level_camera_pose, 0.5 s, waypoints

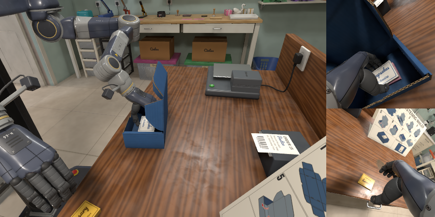R -235 320 236, 0 100 0, 90 0 -43, 72, tips 15 4 125, 21 90 126, 4 90 125, -12 91 122, -28 92 108. L -77 418 552, 0 100 0, -100 0 9, 53, tips 15 -13 124, 21 -81 125, 4 -82 125, -13 -80 122, -28 -79 109. Base. Camera 448, -2 54 84, 100 4 0
R441580309500600500590500457072t500500500i500500500m500500500r500500500l500500500 L481604388500600500400500509053t500500500i500500500m500500500r500500500l500500500 B500500500

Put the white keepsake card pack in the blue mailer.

L481605388500600500400500509064t500507500i500494501m500494500r500493500l500492500
